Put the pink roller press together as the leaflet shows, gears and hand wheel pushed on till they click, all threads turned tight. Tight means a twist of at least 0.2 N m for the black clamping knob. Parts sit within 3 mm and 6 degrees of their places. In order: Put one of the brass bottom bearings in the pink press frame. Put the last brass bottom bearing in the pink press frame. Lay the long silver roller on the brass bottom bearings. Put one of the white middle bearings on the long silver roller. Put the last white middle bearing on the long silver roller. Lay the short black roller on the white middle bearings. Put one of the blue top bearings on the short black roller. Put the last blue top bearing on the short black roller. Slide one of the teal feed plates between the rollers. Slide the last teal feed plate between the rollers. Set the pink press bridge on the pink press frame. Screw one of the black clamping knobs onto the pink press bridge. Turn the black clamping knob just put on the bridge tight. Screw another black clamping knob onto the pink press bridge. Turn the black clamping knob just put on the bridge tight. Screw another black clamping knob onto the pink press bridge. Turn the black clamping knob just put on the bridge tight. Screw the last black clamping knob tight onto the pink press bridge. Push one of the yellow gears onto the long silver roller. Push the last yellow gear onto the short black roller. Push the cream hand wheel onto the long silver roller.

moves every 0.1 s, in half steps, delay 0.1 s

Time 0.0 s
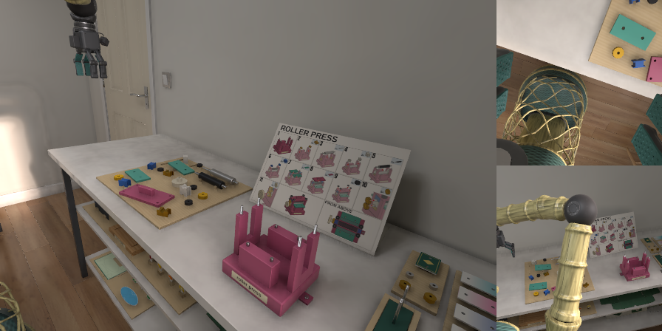C520 R359517499500600501579500439112e387430386

hold
R500494500
R500480500e500482500
R498464500e500464500
R498452500e498456500
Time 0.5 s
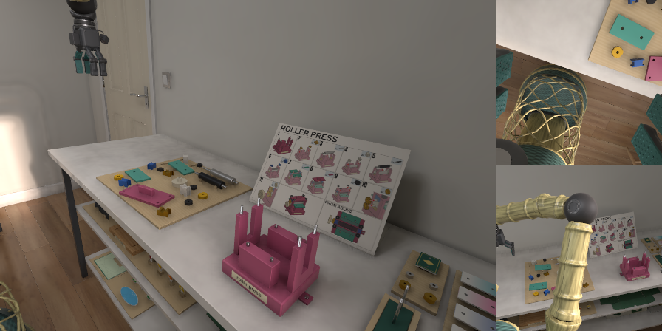C520 R360514499500600501579500438112e387429386

R498450500e496458498
R500458500e498460500
R500468500e502462502
R500478500e504468504
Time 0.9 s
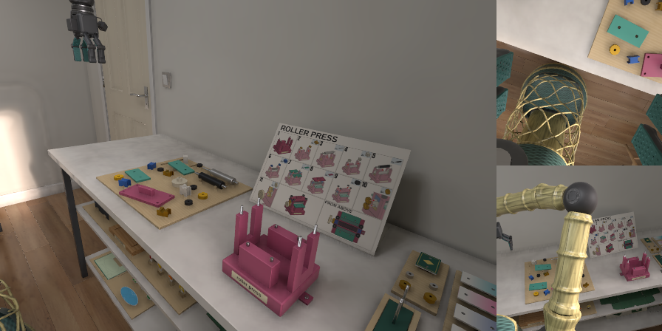C520 R359504499500600501579500438112e387419385

hold
hold
hold
R498498502
